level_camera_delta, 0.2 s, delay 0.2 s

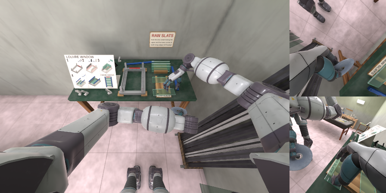R 235 637 545, -1 97 -23, -98 -6 -21, 70, tips 21 14 153, 34 104 155, 9 105 154. L 283 690 340, 36 36 86, 13 -93 33, 0, tips 21 -46 153, 34 -64 155, 8 -60 151. Base. Head 0 54. Camera 726, 0 81 58, 100 0 0

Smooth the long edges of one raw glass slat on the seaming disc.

R570498481496494502475t500512500i500485500m500484500 L555506573523508490500t495476490i496513494m500499502 B500500500
